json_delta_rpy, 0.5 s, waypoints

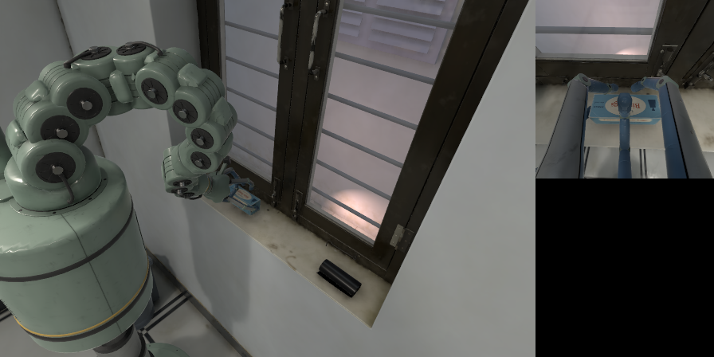R 525 -4 78, 79 3 -62, -48 -60 -64, 82, tips 0 -30 191, 28 -9 191, 43 59 196, 23 -32 115, -67 -22 196. Camera -67 -620 793, 60 52 -61, 68 -73 5

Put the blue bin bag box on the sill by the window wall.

{"arm": {"position": {"x": 2.4, "y": 135.7, "z": -5.1}, "rotation": {"roll": 0.0, "pitch": -2.1, "yaw": -0.9}, "grip": 0.37, "thumb": {"thumb_x": 0.0, "thumb_y": 0.1, "thumb_z": 0.0}, "index": {"index_x": -0.1, "index_y": 0.1, "index_z": 0.0}, "middle": {"middle_x": -4.7, "middle_y": -6.6, "middle_z": 0.9}, "ring": {"ring_x": -0.2, "ring_y": -0.1, "ring_z": -0.1}, "little": {"little_x": 7.7, "little_y": 2.6, "little_z": 0.7}}}
